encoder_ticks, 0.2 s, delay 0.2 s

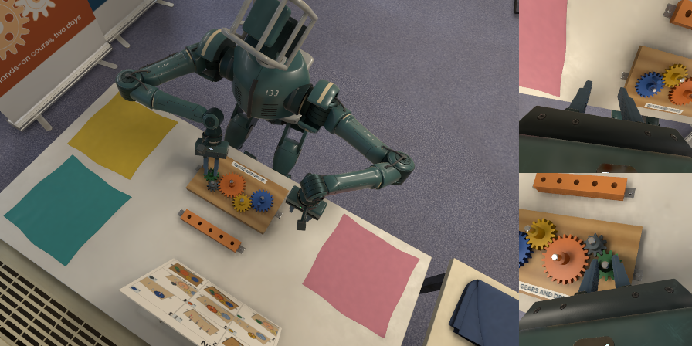R joints 93 30 -95 133 -124 80 84, 384 -23 852, 50 22 -84, 40 -92 0, 24. L joints 112 71 -94 113 -77 103 43, 387 333 945, 1 0 -100, 1 -100 0, 48. Torso joints 261. Base. Camera 777 342 1955, -40 -17 -90, -51 86 6
3106,2385,966,3562,640,2964,3004,24,3325,2861,981,3331,1176,3218,2536,48,261,0,0,2048

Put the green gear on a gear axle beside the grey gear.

3107,2384,967,3561,644,2966,3002,0,3326,2861,981,3330,1176,3219,2536,48,261,0,0,2048
